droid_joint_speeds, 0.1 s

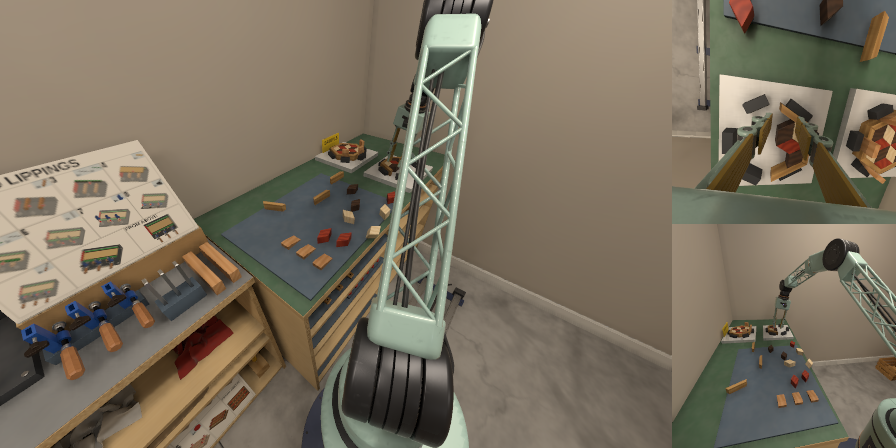R joints 68 46 70 11 60 -162, 450 -874 110, 18 -1 -98, 98 0 18, 47. Torso joints 23. Base. Head -52 41. Camera 32 144 601, 47 -59 -66, -79 -62 0

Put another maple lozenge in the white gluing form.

[-0.06, -0.33, 0.65, -0.15, -0.29, 0.11, 0.73, 0.000, 0.000, 0.000, 0.00, 0.00, 0.00]
